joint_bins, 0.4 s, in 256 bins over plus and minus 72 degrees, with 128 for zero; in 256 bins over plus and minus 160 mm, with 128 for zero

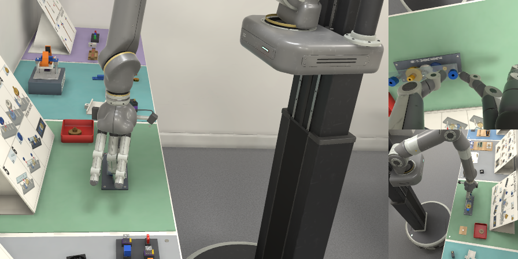R joints 5 58 5 114 -29 11 -47, 507 -3 836, 0 0 -100, 37 93 0, 28, tips 0 -27 176, 30 122 160, 0 24 178, -30 124 157. Torso joints 935. Camera 749 1143 1502, -33 -84 -43, -94 33 10

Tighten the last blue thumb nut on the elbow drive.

136 129 137 128 93 132 71 34 128 132 127 128 126 130 128 123 126 128 127 129 127
